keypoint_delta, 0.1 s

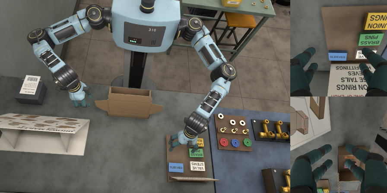R -185 878 408, 17 98 1, 4 -2 100, 26, tips 18 -21 131, 19 21 131, -19 21 131, -19 -21 131. L 287 934 213, -1 97 -22, 100 0 -4, 91, tips 19 54 131, 19 -54 131, -19 -54 131, -19 53 131. Base. Camera 1062, 10 89 45, 99 -12 0

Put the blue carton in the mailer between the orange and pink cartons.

R500500500500500496500500505t500500500i500501499m500501500r500500500 L494528446505495484496496485t500500500i500499500m500500500r500500500 B500500500
